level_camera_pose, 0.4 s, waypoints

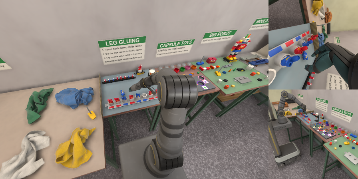R -7 546 488, -20 83 53, -95 -2 -32, 21, tips 13 17 104, 12 63 106, 6 37 62. Base. Head -15 48. Camera 1443, 0 74 67, 100 0 0
R498637372480583553405498468021t500500500i500500500m500500500 B500500500 E500500

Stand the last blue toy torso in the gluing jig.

R479637384495599510402497479021
